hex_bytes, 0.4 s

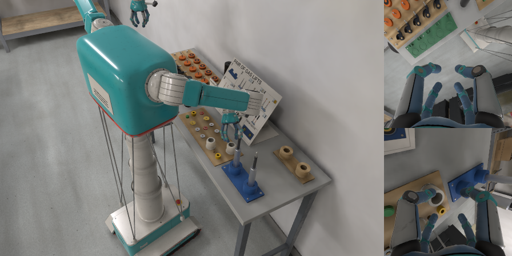R 185 1035 1053, 11 78 -61, -60 -44 -67, 64, tips 0 -38 123, 39 0 123, 0 39 123, -39 0 123. L -277 682 1569, 0 100 0, 62 0 -79, 40, tips 0 27 123, 26 0 123, 0 -26 123, -27 0 123. Base. Camera 1120, -1 67 74, 100 1 0

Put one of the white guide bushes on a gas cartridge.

72B71C95F8008008007E3800800800800800800800800800800800800800800800800800800AEF800800800800800800800800800800800800800800800
